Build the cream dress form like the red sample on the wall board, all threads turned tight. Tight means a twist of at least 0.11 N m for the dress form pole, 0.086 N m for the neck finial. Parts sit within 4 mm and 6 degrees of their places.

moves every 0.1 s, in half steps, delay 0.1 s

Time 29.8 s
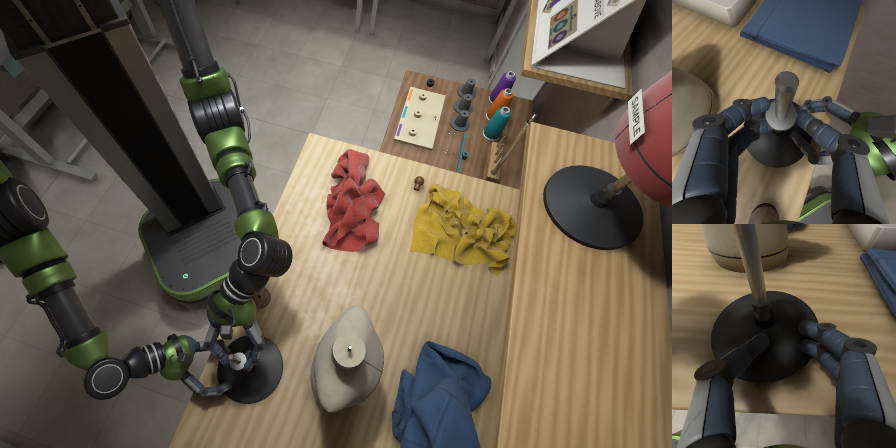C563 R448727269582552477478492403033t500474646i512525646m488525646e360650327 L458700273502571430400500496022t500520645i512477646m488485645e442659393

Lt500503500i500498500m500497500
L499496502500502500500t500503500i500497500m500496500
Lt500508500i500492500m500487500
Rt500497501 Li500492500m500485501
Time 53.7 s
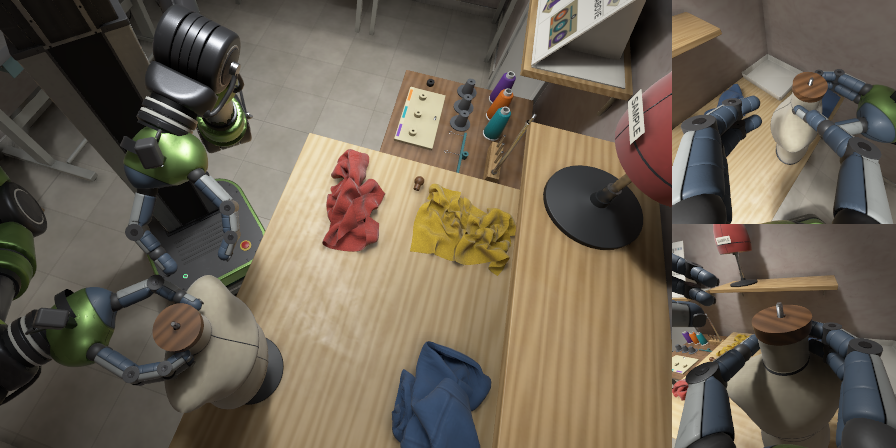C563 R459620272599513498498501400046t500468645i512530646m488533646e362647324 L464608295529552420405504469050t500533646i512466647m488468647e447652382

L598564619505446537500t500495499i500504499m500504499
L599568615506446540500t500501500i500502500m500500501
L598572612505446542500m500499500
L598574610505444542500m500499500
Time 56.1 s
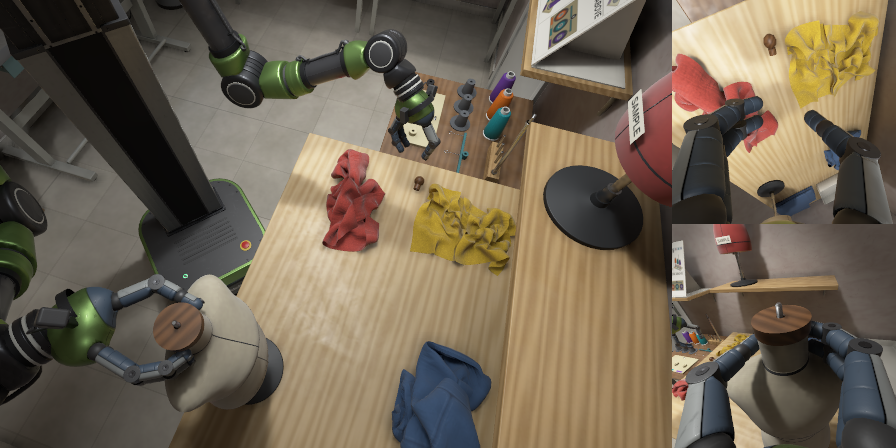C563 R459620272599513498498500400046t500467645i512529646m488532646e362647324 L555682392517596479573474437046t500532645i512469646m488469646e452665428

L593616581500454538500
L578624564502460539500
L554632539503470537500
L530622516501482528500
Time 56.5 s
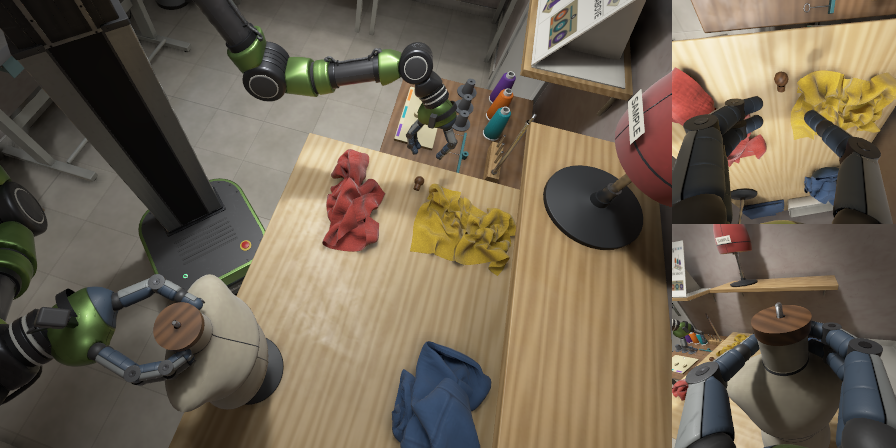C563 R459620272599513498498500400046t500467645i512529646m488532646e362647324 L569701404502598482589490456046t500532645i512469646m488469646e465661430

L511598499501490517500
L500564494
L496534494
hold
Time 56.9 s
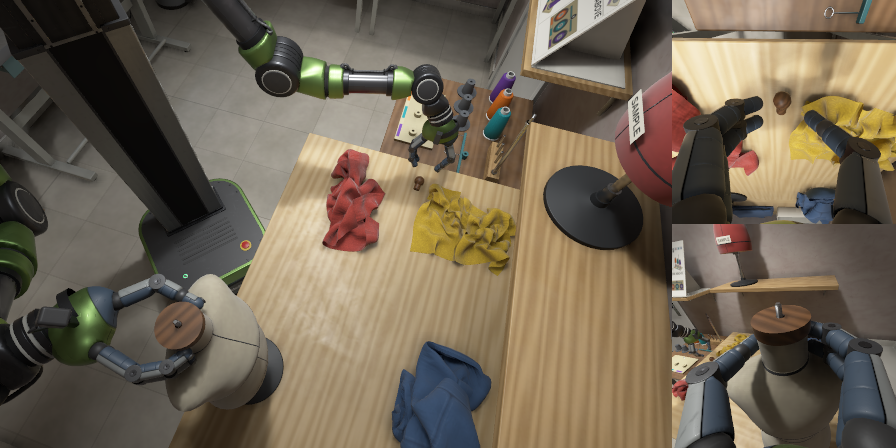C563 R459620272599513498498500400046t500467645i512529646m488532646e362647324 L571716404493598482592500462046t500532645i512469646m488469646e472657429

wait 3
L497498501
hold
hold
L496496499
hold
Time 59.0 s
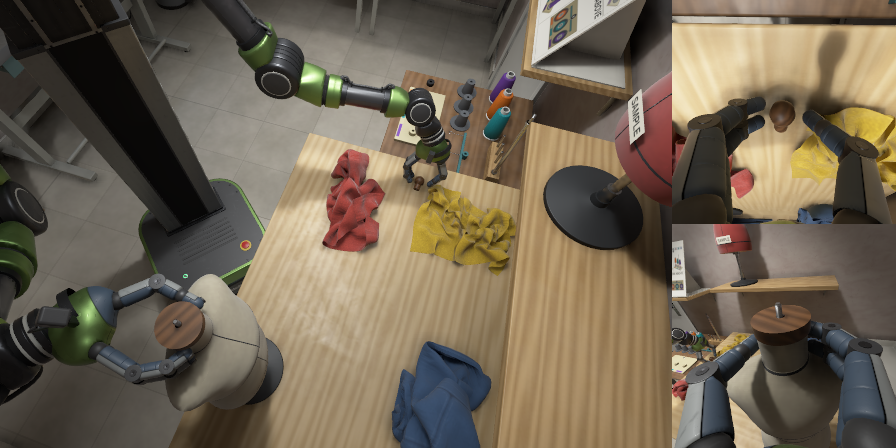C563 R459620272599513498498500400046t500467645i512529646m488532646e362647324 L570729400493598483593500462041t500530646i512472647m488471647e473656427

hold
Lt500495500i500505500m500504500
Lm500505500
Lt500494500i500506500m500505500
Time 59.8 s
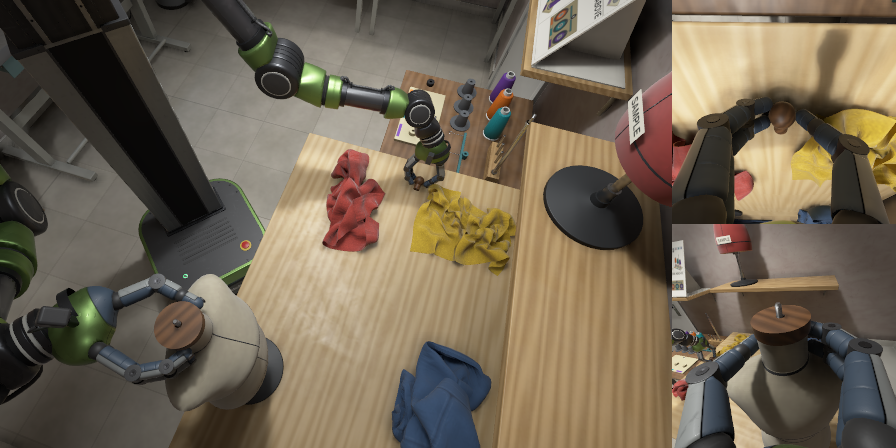C563 R459620272599513498498500400046t500467645i512529646m488532646e362647324 L569729400493598483593500462025t500521646i512479647m488479647e473656427

Lt500500499i500501500m500505500
Lt500496499i500504499m500502500
Lt500491497i500507498m500504498
Lt500487496i500510497m500506497
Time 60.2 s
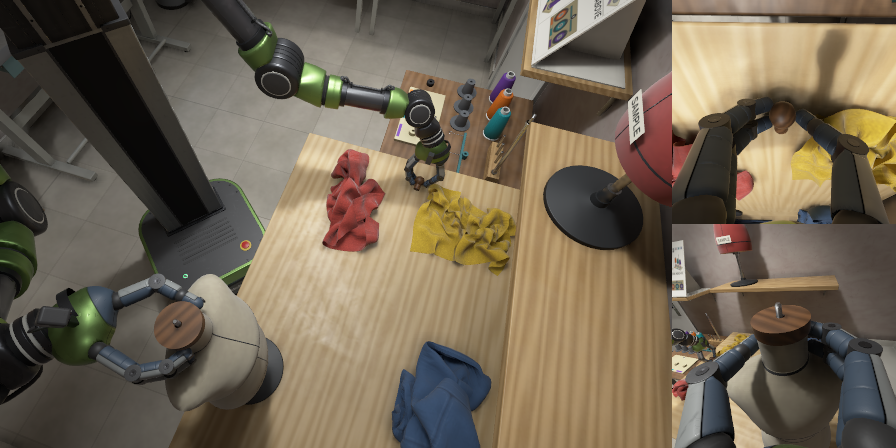C563 R459620272599513498498500400046t500467645i512529646m488532646e362647324 L569729400493598483593500462023t500520646i512480647m488481647e473656427

Lt500491497i500509497
Lm500506498
L497490501t500492497
L497478501
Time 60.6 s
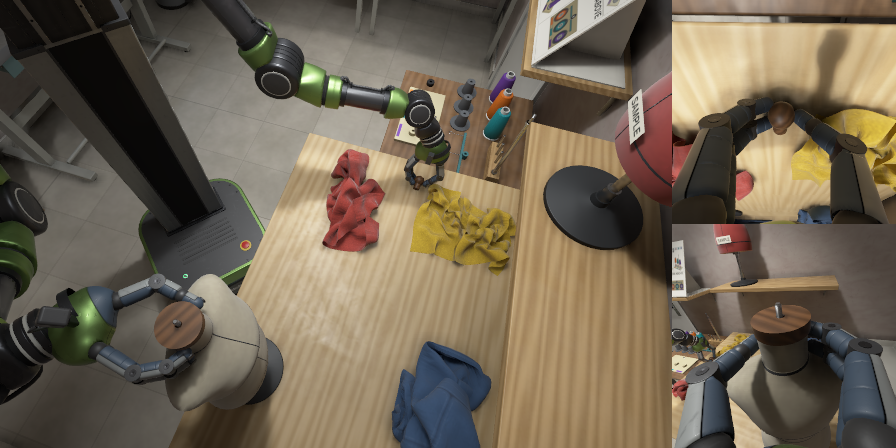C563 R459620272599513498498500400046t500467645i512529646m488532646e362647324 L569729400493598483593500462021t500518645i512480647m488481646e473656427

L497460501t500491497i500509497
L497446501i500510497
L498444499m500506498
L497454501
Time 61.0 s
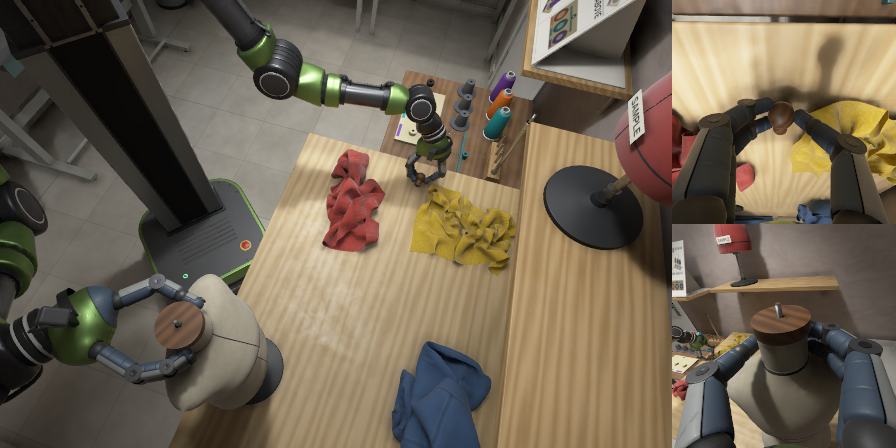C563 R459620272599513498498500400046t500467645i512529646m488532646e362647324 L569724400493598483593500462021t500518645i512480647m488481646e472657427

Rt500523494m500479494 L497470501t500490497m500507498
hold
Li500511497
hold
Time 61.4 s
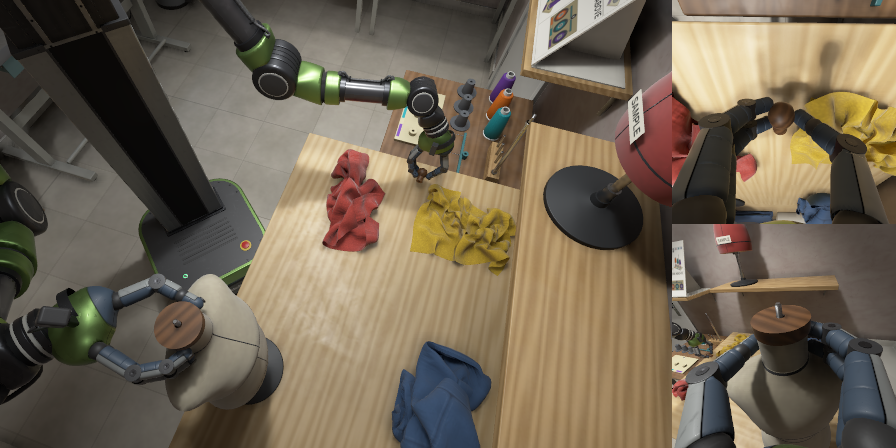C563 R459620272599513498498500400046t500467645i512529646m488532646e362647324 L569720400493598483593500462020t500518645i512480647m488482646e471657427

L498496499
Lt500489496i500511496
Lm500508498
hold
L497490501499502497500
L496476501499502496500
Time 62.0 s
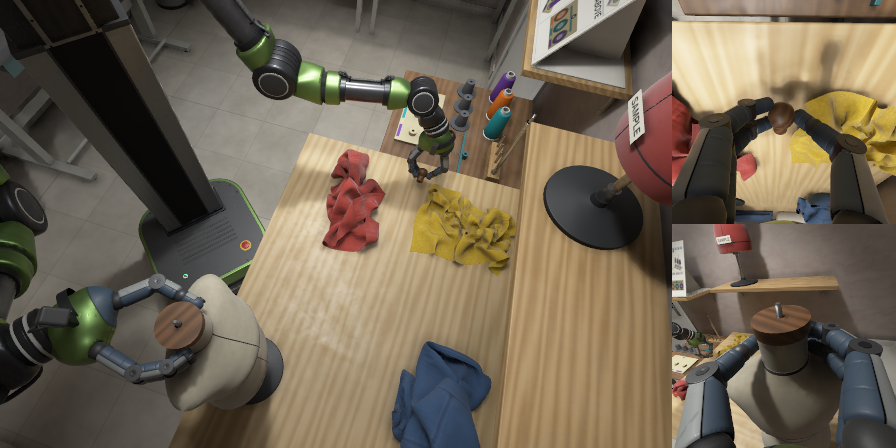C563 R459620272599513498498500400046t500467645i512529646m488532646e362647324 L569719400493598483593500462020t500518645i512481647m488482646e471657427

L487452494500506487500
L473424480501514477500
L452402461504524468500
L431390441506534462500
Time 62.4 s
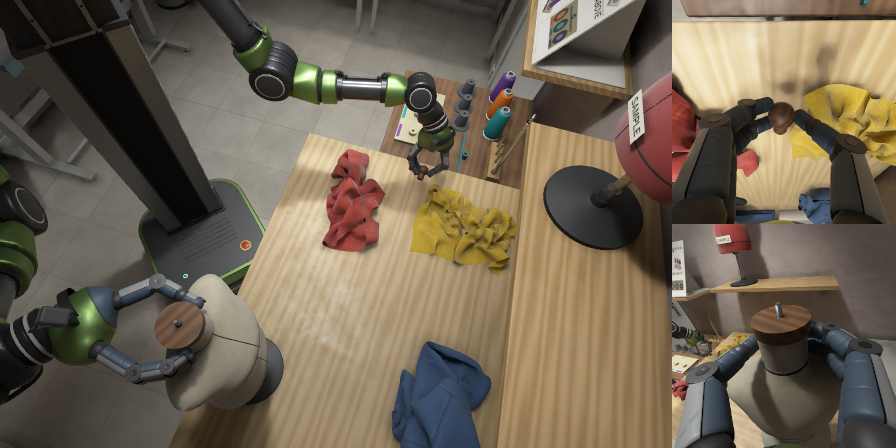C563 R459620272599513498498500400046t500467645i512529646m488532646e362647324 L569714399497598483591495460020t500518645i512481647m488482646e468659428

L415388426508542463500
L406392414509546465500
L402396408511550468500
L401402404512550470500
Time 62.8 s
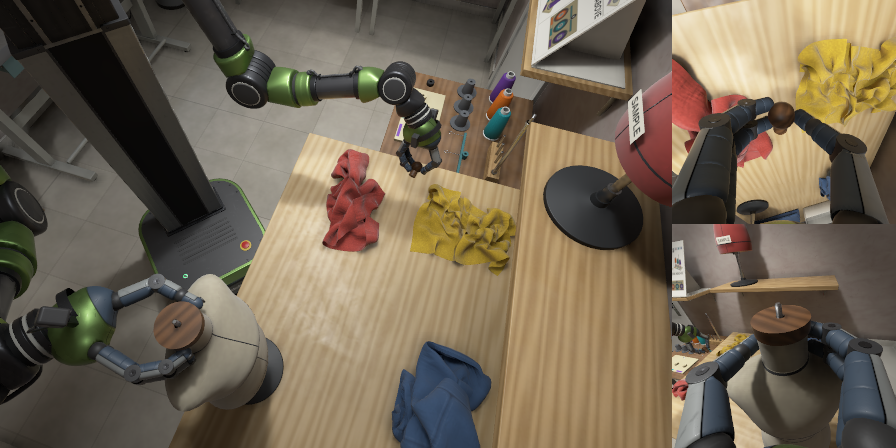C563 R459620272599513498498500400046t500467645i512529646m488532646e362647324 L558698389514598486579481443020t500518645i512481647m488482646e454665427

L400406402511552472500
L398410401511552472500
L399412399511554472500
L396414400511554472500
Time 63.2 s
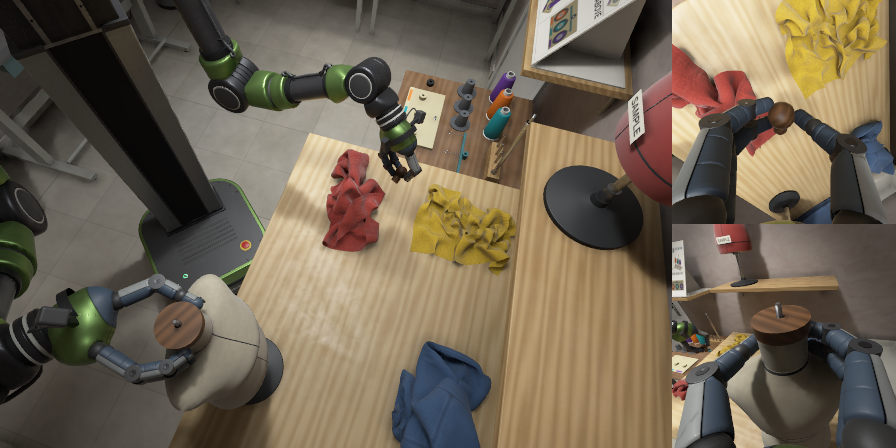C563 R459620272599513498498500400046t500467645i512529646m488532646e362647324 L544683374526596487558474423020t500518645i512481647m488482646e445667425

L399414399509554472500
L396414400508554471500
L397416403508554471500
L395414402506554470500
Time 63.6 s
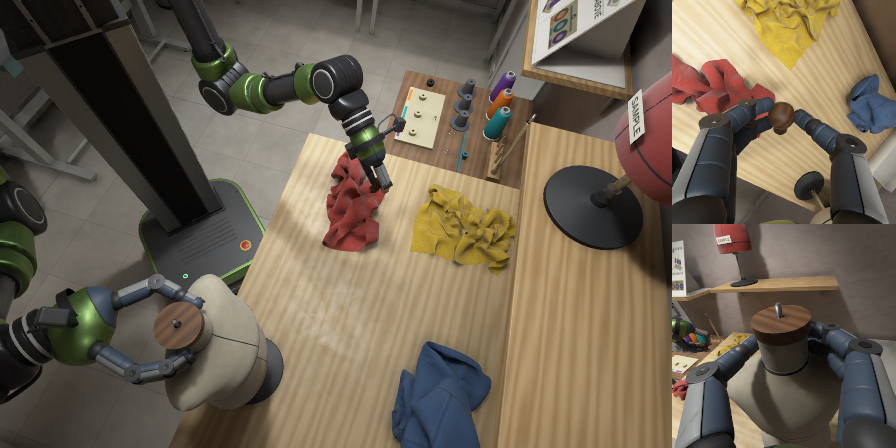C563 R459620272599513498498500400046t500467645i512529646m488532646e362647324 L529670359536592484529472409020t500518645i512481647m488482646e440668424

L397416405504552470500
L395414404502552469500
L394414408500552468500
L393414410501552466500
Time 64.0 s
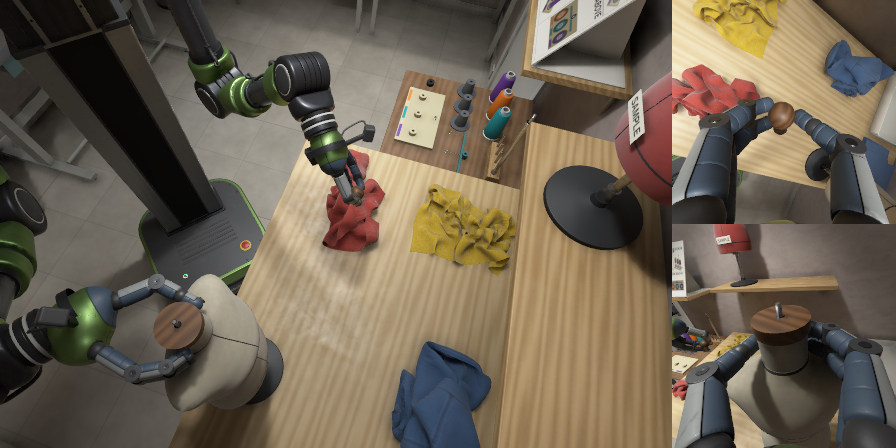C563 R459620272599513498498500400046t500467645i512529646m488532646e362647324 L513658344545586475499473404020t500518645i512481647m488482646e439668421

L392414412499552466500
L392412414497550465500
L391410415494548466500
L388410419492548466500
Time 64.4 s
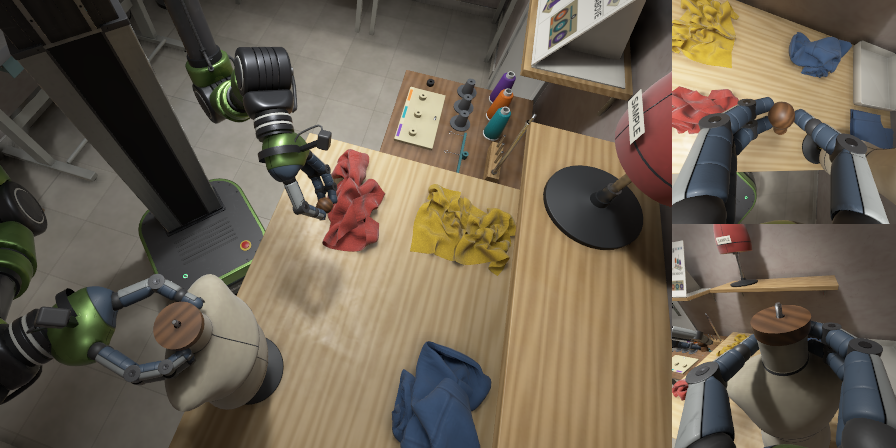C563 R459620272599513498498500400046t500467645i512529646m488532646e362647324 L498644329552577462468476408020t500518645i512481647m488482646e438667416

L387408421490546465500
L386408424489546465500
L387404429486544466500
L385404433484544465500
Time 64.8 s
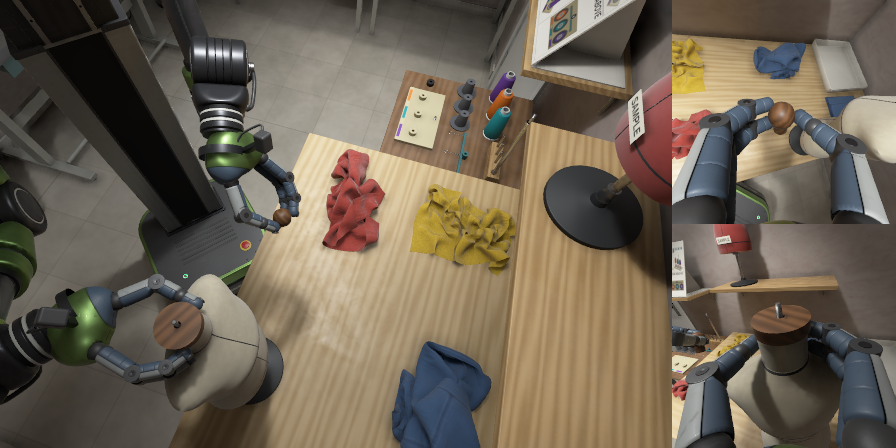C563 R459620272599513498498500400046t500467645i512529646m488532646e362647324 L481630316554565447443481420020t500518645i512481647m488482646e437665408

L385402434482542465500
L384400436482542465500
L387398433480540466500
L393396429482538467500
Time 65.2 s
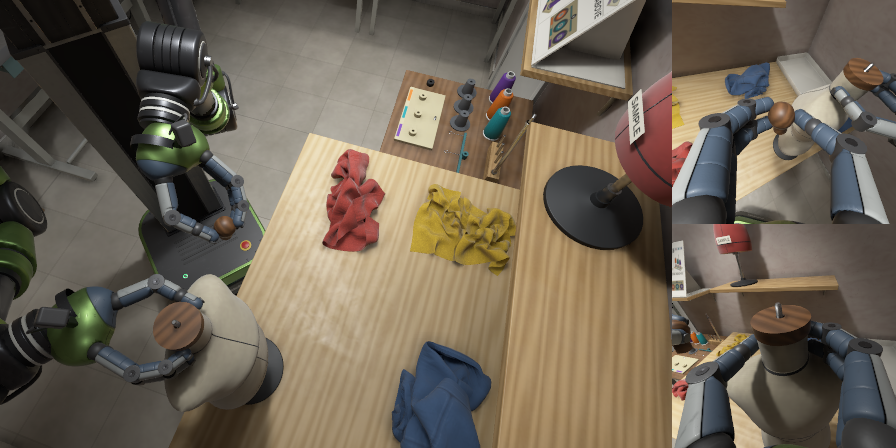C563 R459620272599513498498500400046t500467645i512529646m488532646e362647324 L464616305551551430424488436020t500518645i512481647m488482646e435663400

L420412417485530470500
L464436400493522477500
L502464399497512484500
L522484415
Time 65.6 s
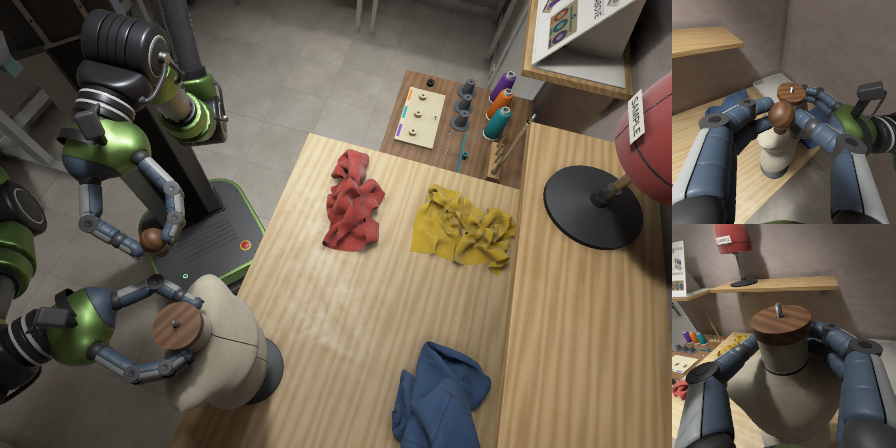C563 R459620272599513498498500400046t500467645i512529646m488532646e362647324 L450602293545537419413497451020t500518645i512481647m488482646e433657388

L523496442
hold
L508498490
hold
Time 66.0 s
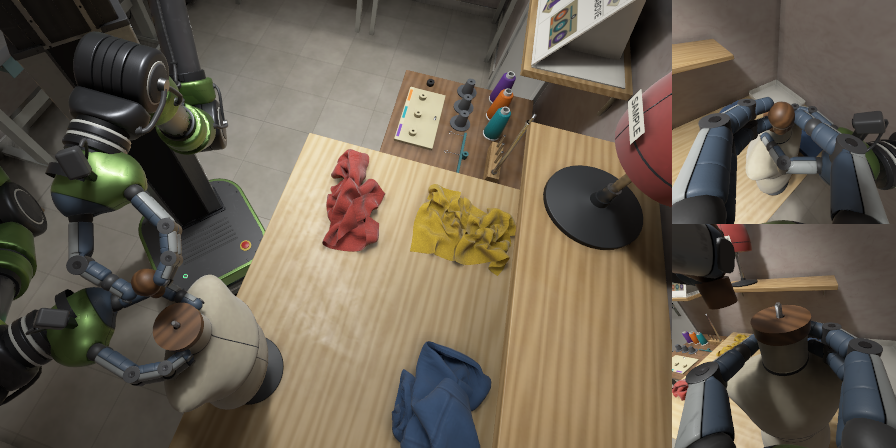C563 R459620272599513498498500400046t500467645i512529646m488532646e362647324 L453600281544535417412500453020t500518645i512481647m488482646e435653381

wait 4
L501500504
hold
L501500504
hold
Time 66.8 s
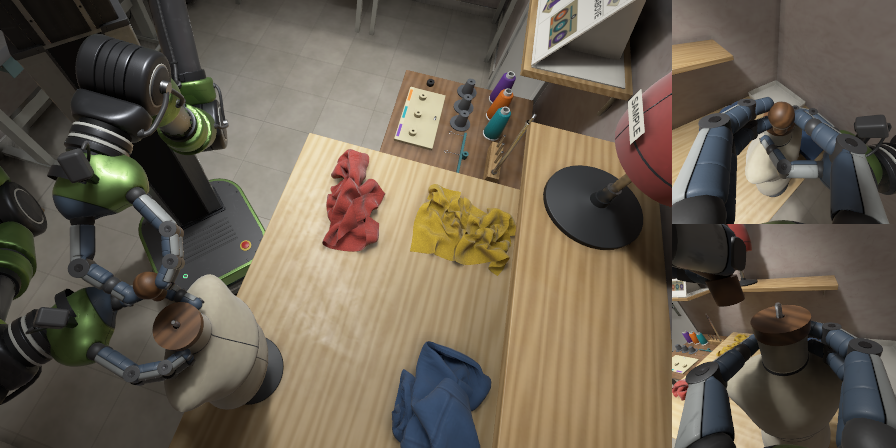C563 R459620272599513498498500400046t500467645i512529646m488532646e362647324 L453600281544535417412500453020t500518645i512481647m488482646e435653381

hold
L505500497
L508500488
L514502477
L519504468
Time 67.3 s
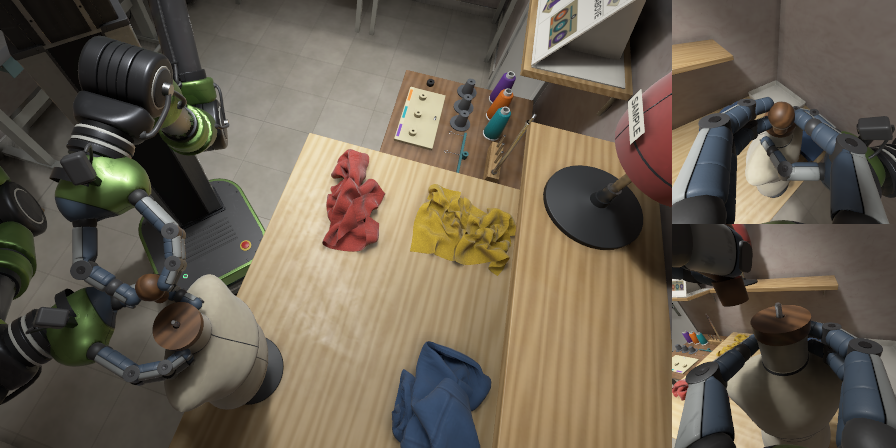C563 R459620272599513498498500400046t500467645i512529646m488532646e362647324 L454600280544535417412500453020t500518645i512481647m488482646e436653381

L520506466502500501500
L519510468
L514514477
L508520488
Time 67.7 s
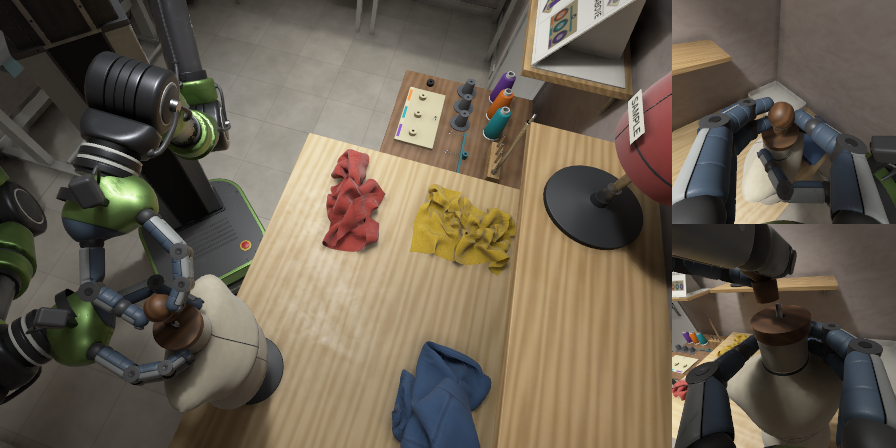C563 R459620272599513498498500400046t500467645i512529646m488532646e362647324 L457601275544536418412500453020t500518645i512481647m488482646e437651379

L503520497
L499518502500502500500
L501510504500516500500
L505506504500536500500
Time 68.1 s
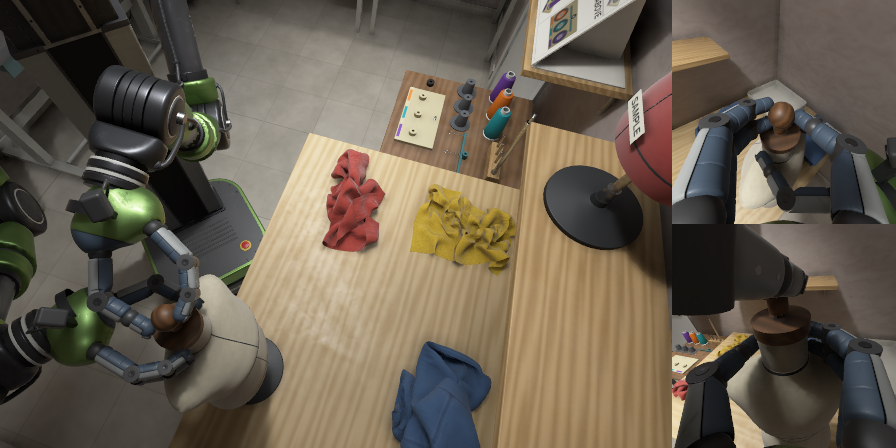C563 R459620272599513498498500400046t500467645i512529646m488532646e362647324 L458605273544536418412500453020t500518645i512480647m488482646e437652380

L507502504499562502500
L511502506499584502500
L513502506499598502500
L515502505499602502500t500490497i500512496m500508497
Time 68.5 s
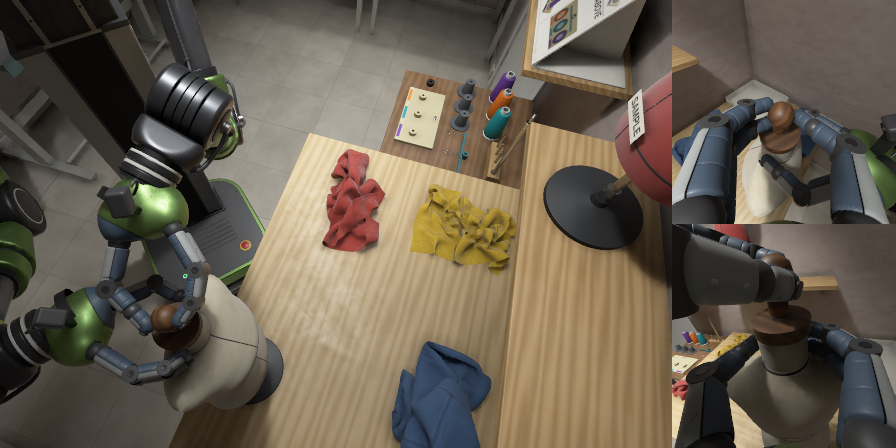C563 R459620272599513498498500400046t500467645i512529646m488532646e362647324 L458605273517536408402500482020t500518645i512480647m488482646e444651380

L513500504499594502500
L511500504499578502500
L507500504499554502500
hold
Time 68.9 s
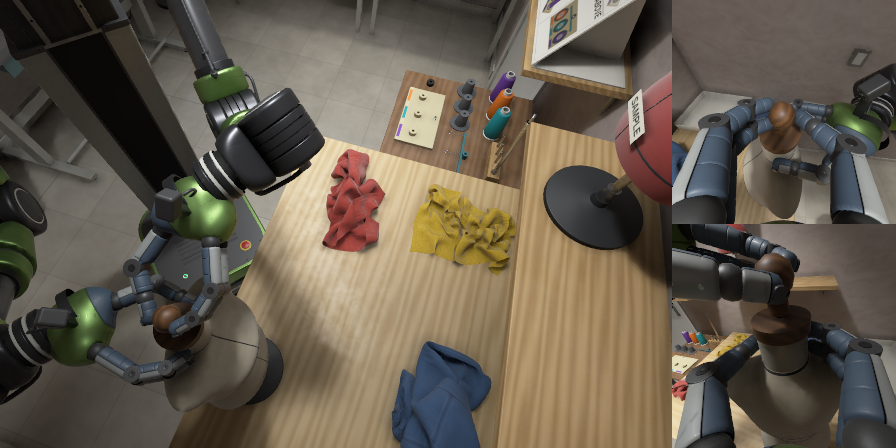C563 R459620272599513498498500400046t500467645i512529646m488532646e362647324 L459605273473536410404500528020t500518645i512481646m488483646e457643376

L499500504500514500500
hold
hold
hold
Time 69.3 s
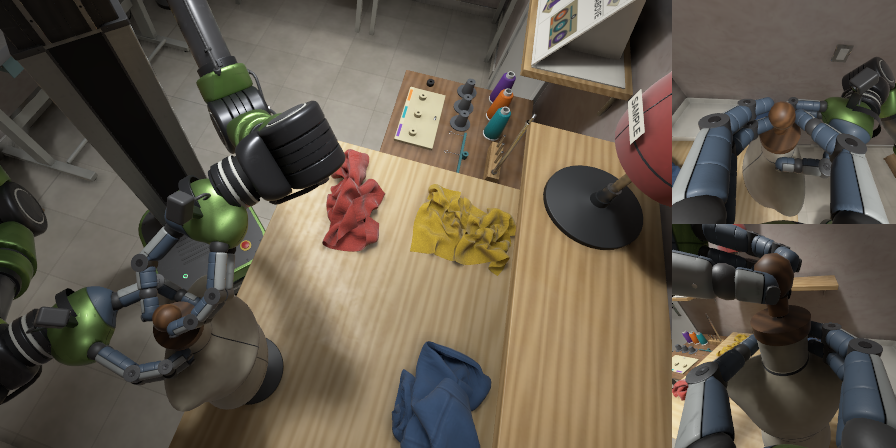C563 R459620272599513498498500400046t500467645i512529646m488532646e362647324 L459605274465535413407499537020t500518645i512481646m488483646e460640374

Lt500492497i500509497m500505498
Lt500497499i500503499m500502499
Lt500501500i500499500m500499500
Lt500502500i500498500m500498500
Lt500503500i500497500m500497500
Lt500504500i500496500m500496500
Lt500508500i500492500m500492501
Li500495500
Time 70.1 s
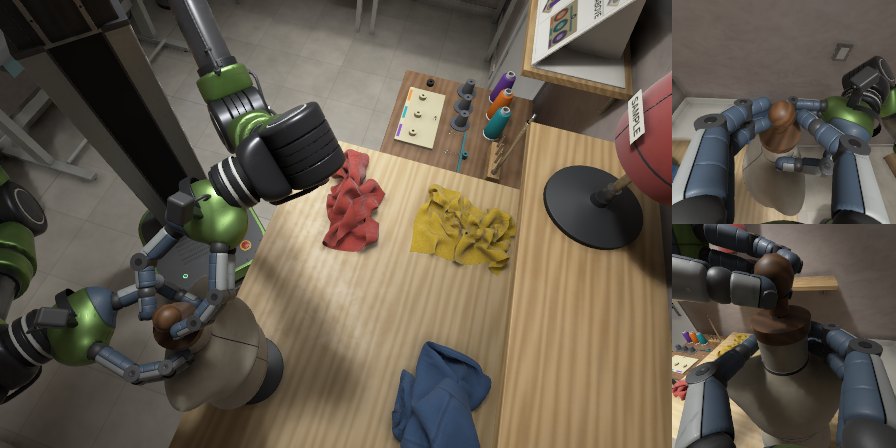C563 R459620272599513498498500400046t500467645i512529646m488532646e362647324 L459605274465536413407499537029t500523646i512476647m488479646e460639374

hold
Lm500497500
L499498502497498501500
L499498504486494504500
L496498505472488510500
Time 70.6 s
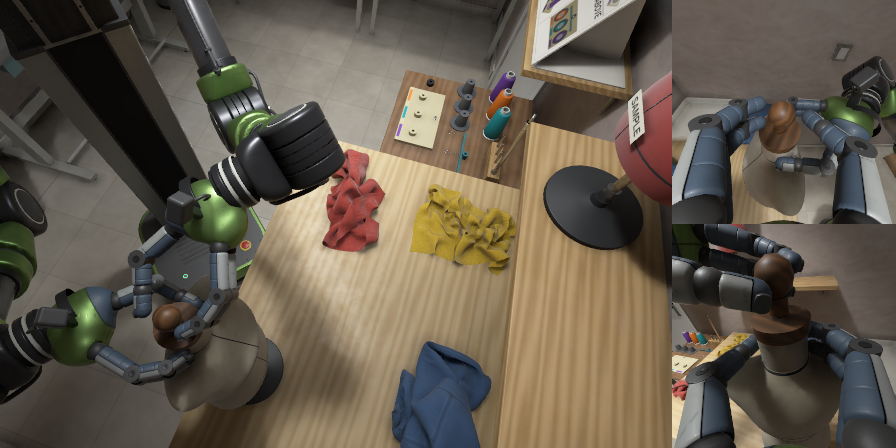C563 R459620272599513498498500400046t500467645i512529646m488532646e362647324 L459605274465535413407499537040t500529646i512472647m488472647e460640374

Rm500480495 L496500505460486512500
L497502501455486515500
L498506480465490511500
L499510453
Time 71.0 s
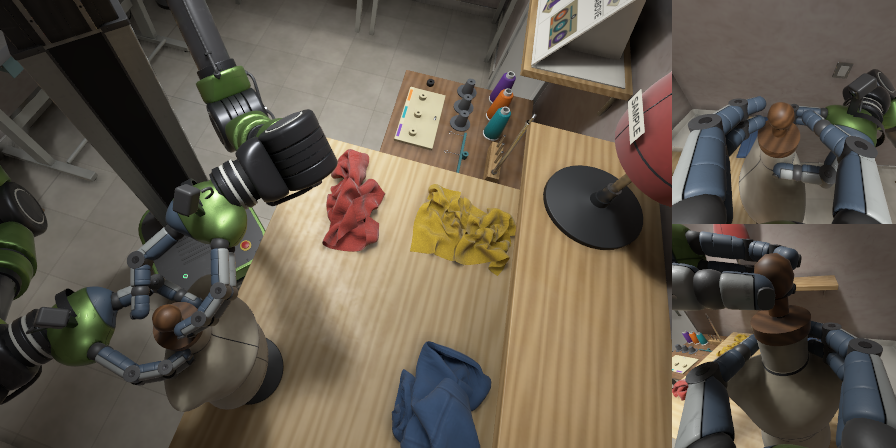C563 R459620272599513498498500400046t500467645i512529646m488532646e362647324 L459605274469519407405500531040t500529646i512472647m488472647e457646380

L511510422
L525508405496498501500
L534504435
L536500487
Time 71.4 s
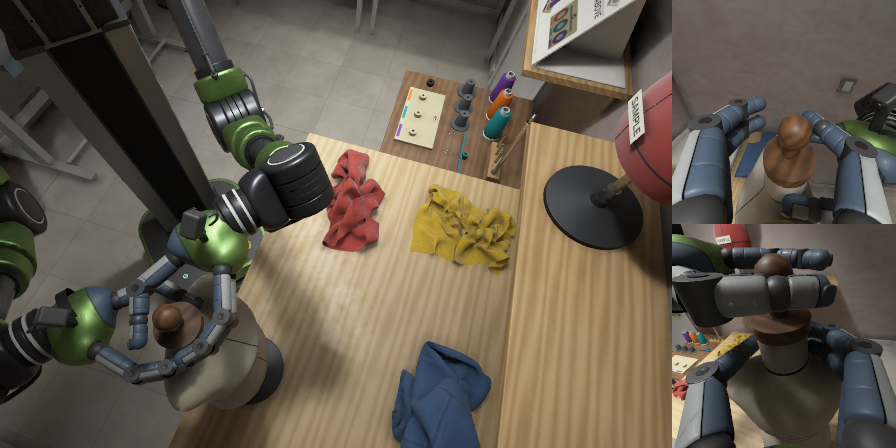C563 R459620272599513498498500400046t500467645i512529646m488532646e362647324 L460606264471509405404500529040t500529646i512472647m488472647e456645378

L524494548
L508490589
L491488604
L475490595
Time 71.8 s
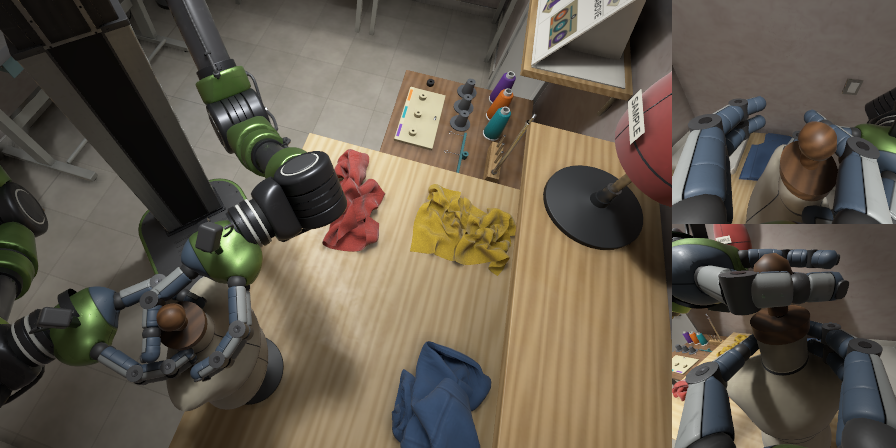C563 R460620272599513498498500400046t500467645i512529646m488532646e362647324 L464606265472509404404500528043t500532646i512472647m488472647e458644378

L468494534t500495499
L467502466t500494499
L488508410t500497499
L511510390t500501500
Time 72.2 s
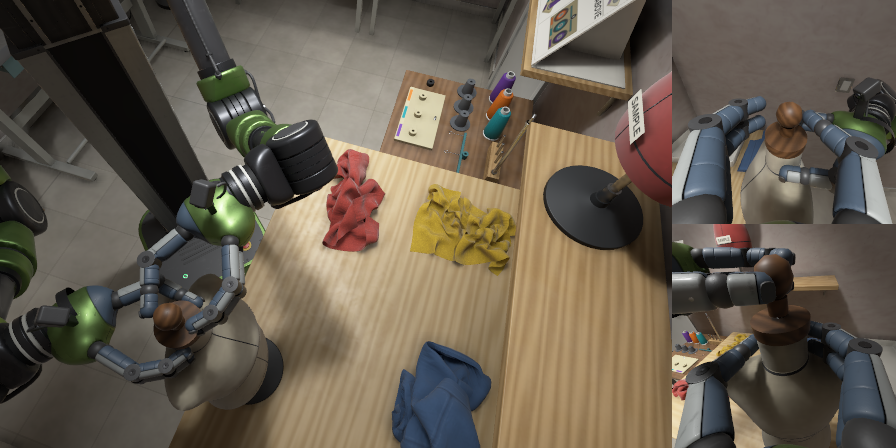C563 R459620273599513498498500400046t500467645i512529646m488532646e362647324 L460605273472508404404500528040t500529645i512472647m488472647e456649383

L530504428t500501500
L534498486
L524494550
L508490589
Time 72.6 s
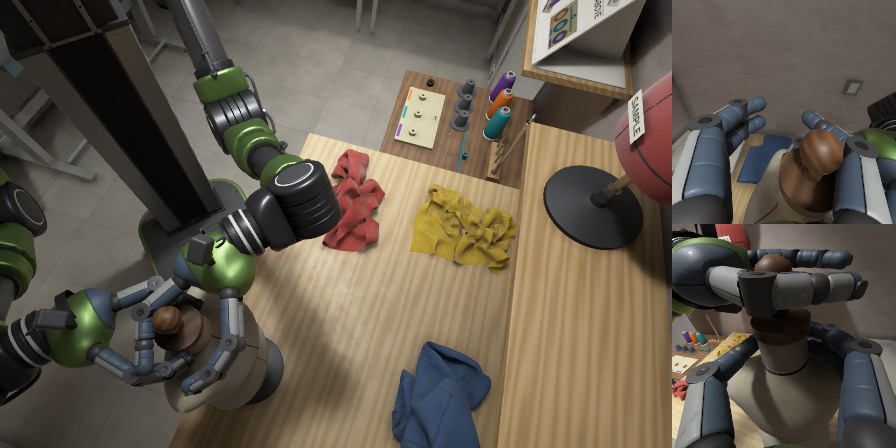C563 R459620272599513498498501400046t500467645i512529646m488532646e362647324 L463607260471509405404500529040t500529645i512472647m488472647e458642375

L491488604
L476488593t500497500
L468494534t500495500
L467502466
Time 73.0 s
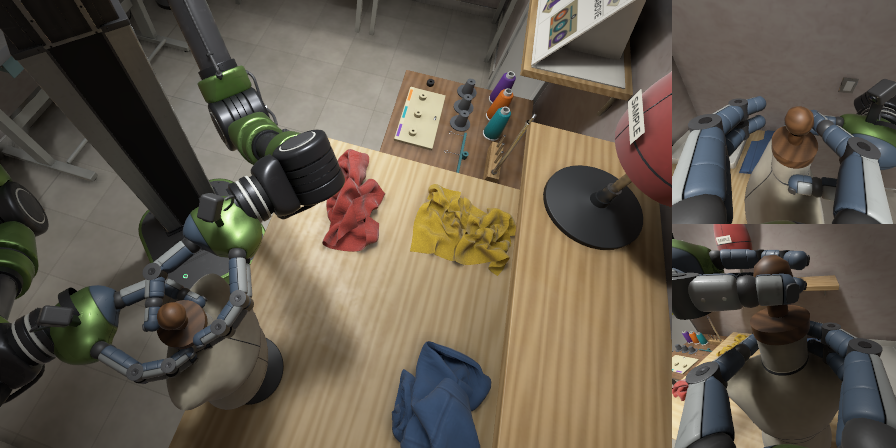C563 R459620273599513498498500400046t500467645i512529646m488532646e362647324 L463605273472509404404500528044t500533646i512472647m488472647e457648383

L488508410
L511510390t500500499
L530504430t500501500
L534498486t500501500
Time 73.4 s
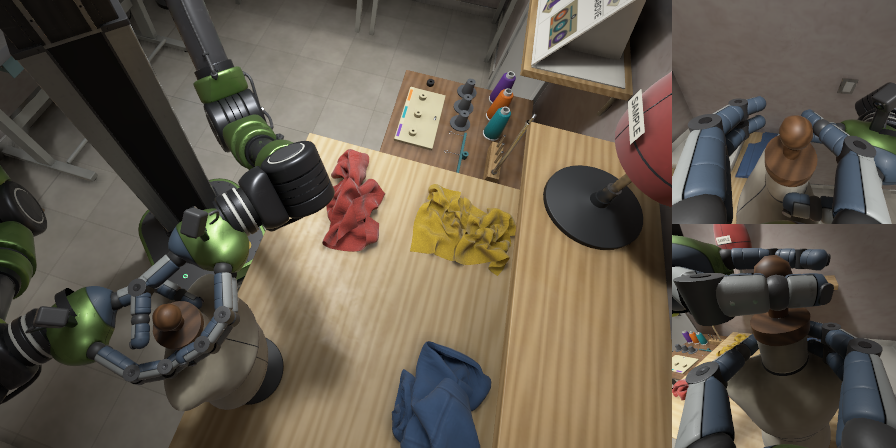C563 R459620272599513498498500400046t500467645i512529646m488532646e362647324 L460606264472509405404500529039t500528646i512472647m488472647e456645378

L525492551
L510490590
L491488604
L476488593
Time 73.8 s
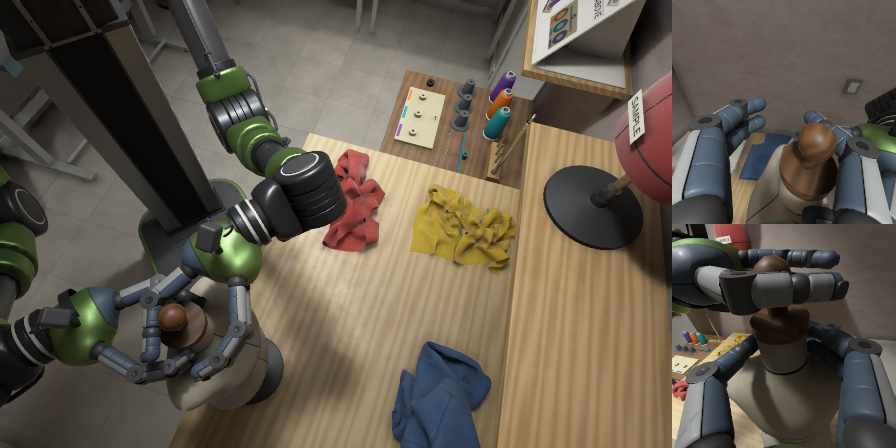C563 R460620273599513498498500400046t500466645i512528646m488532646e362647324 L464606265472509404404500528043t500532646i512472647m488472647e458644378

Rt500525493i500482495 L466494533t500495499
L467502466t500494499
L488508410t500497499
L512510392t500500499
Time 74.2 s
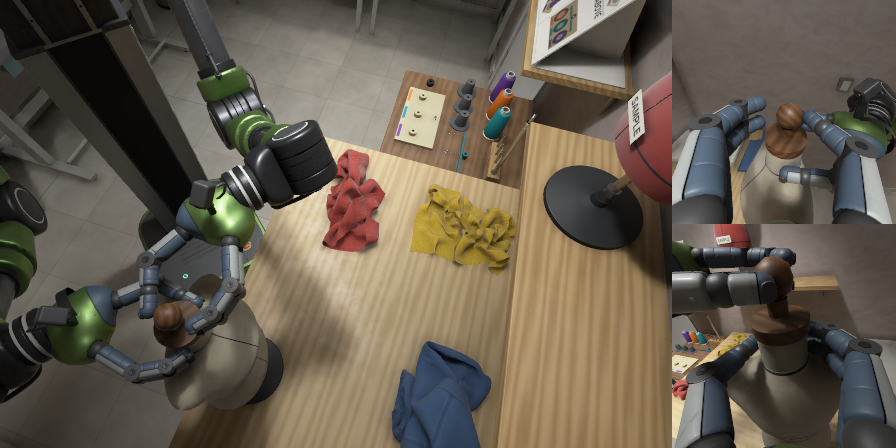C563 R459620273599513498498500400046t500467645i512529646m488532646e362647324 L460605273472509404404500528040t500529646i512472647m488472647e456649383

L530504430t500501500
L534498486
L524492550
L508490589
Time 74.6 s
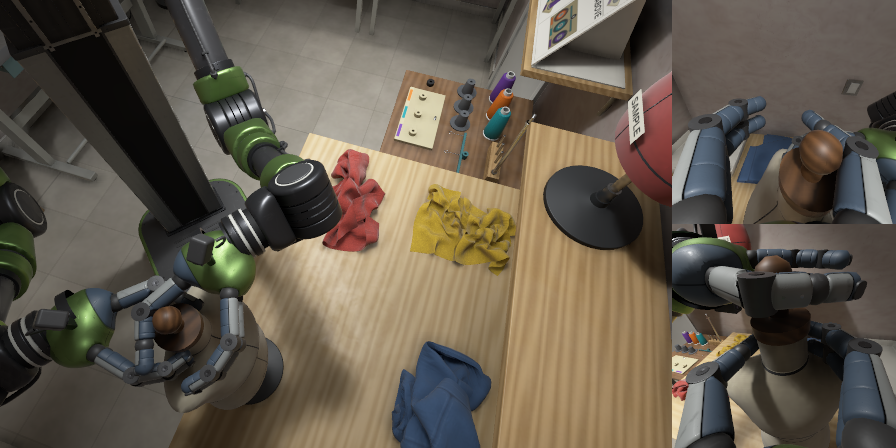C563 R459620272599513498498501400046t500467645i512529646m488532646e362647324 L463607260471509405404500529040t500529645i512472647m488472647e458642375

L491488604
L476488593
L468494534t500495499
L467502466t500494499
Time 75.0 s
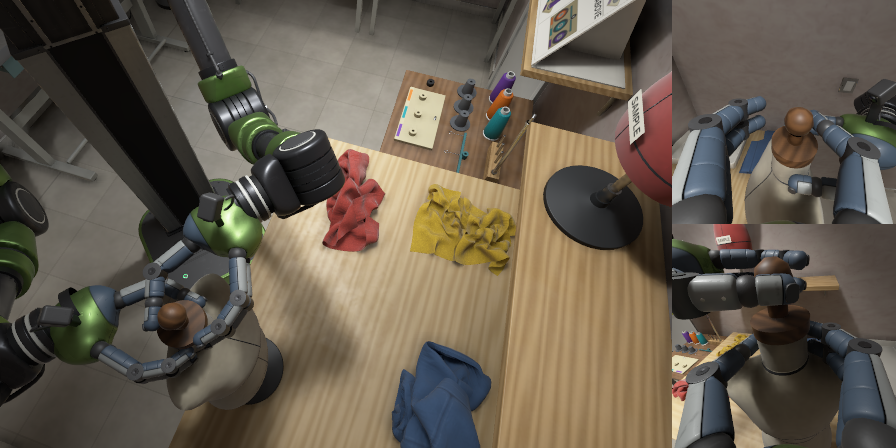C563 R460620273599513498498500400046t500467645i512529646m488532646e362647324 L463605273472509404404500528044t500533646i512472647m488472647e457648383

L488508410t500497500
L511510390t500500501
L530504430t500501500
L534500486t500501500
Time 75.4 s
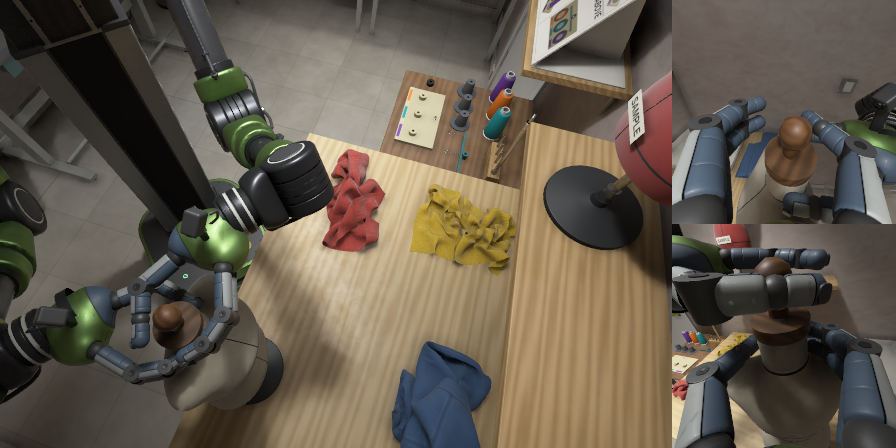C563 R459620272599513498498500400046t500467645i512529646m488532646e362647324 L460606264472509405404500529039t500528646i512472647m488472647e456645378

L524494550
L510490590
L491488604
L476488593
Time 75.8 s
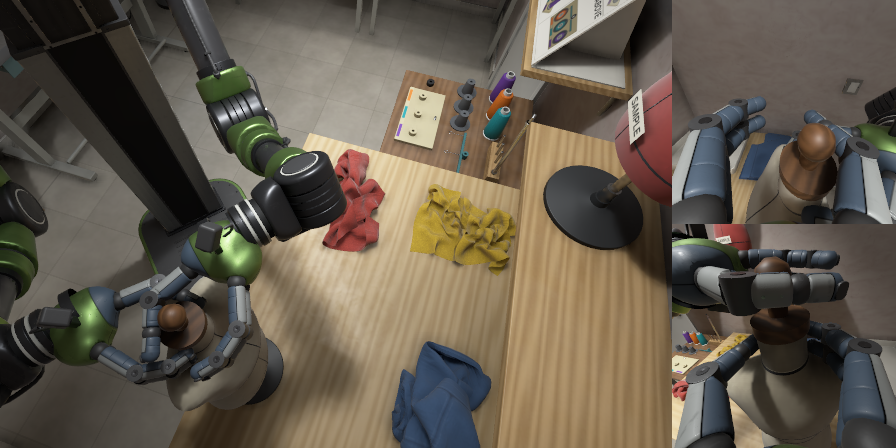C563 R460620273599513498498500400046t500467645i512529646m488532646e362647324 L464606265472509404404500528043t500532646i512472647m488472647e458644378

L466494533t500495499
L467502466t500494499
L488508410t500497499
L513510391t500500499
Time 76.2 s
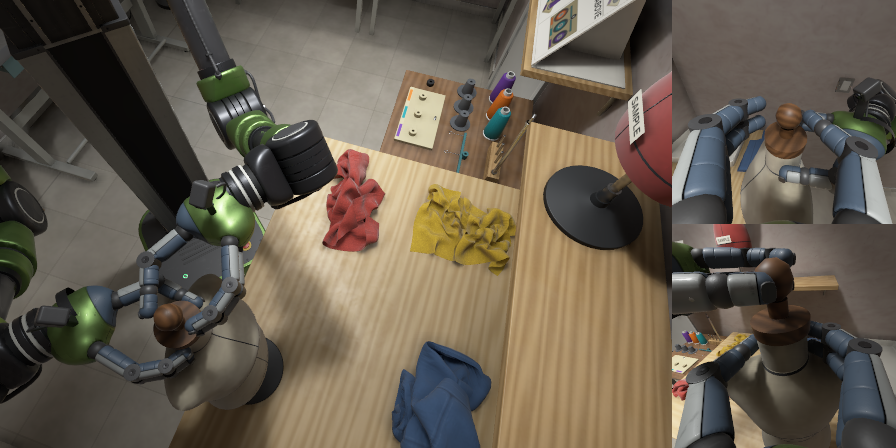C563 R459620273599513498498500400046t500467645i512529646m488532646e362647324 L460605273472509404404500528040t500529645i512472647m488472647e456649383

L532504428t500501500
L534498486
L524492550
L508488591
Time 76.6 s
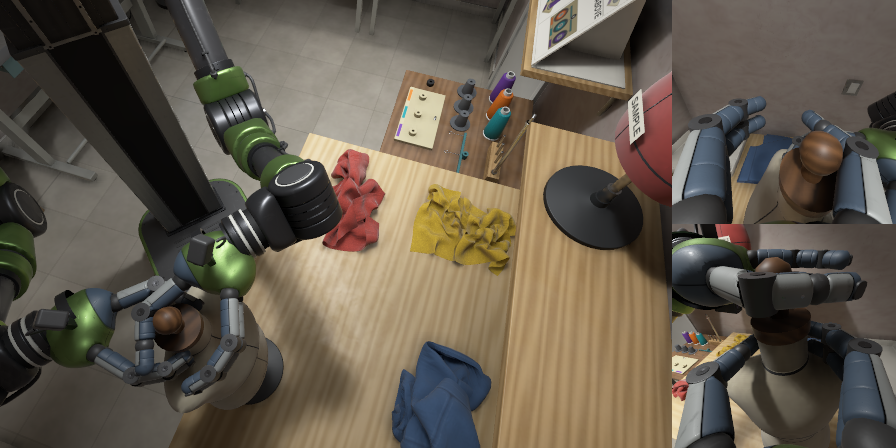C563 R459620272599513498497501400046t500467645i512529646m488532646e362647324 L463607260471509405404500529040t500529645i512472647m488472647e458642375

L490488606
L476488593
L468496534t500495500
L468502464t500494499
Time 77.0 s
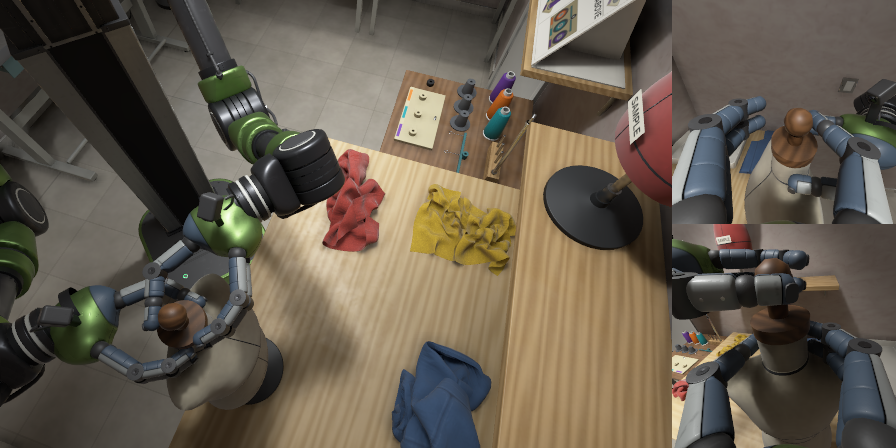C563 R460620273599513498498500400046t500467645i512529646m488532646e362647324 L463605273472509404404500528044t500533646i512472647m488472647e457648383

L488508410t500497500
L511508390t500500499
L530504430t500501500
L534498486
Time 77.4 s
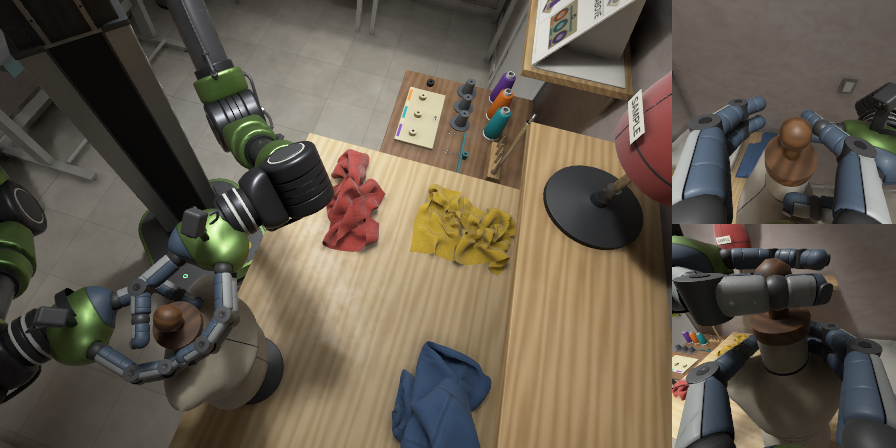C563 R459620272599513498498500400046t500467645i512529646m488532646e362647324 L460606264472509405404500529039t500528645i512472647m488472647e456645378

L524494550
L510490590
L490488606
L477488600
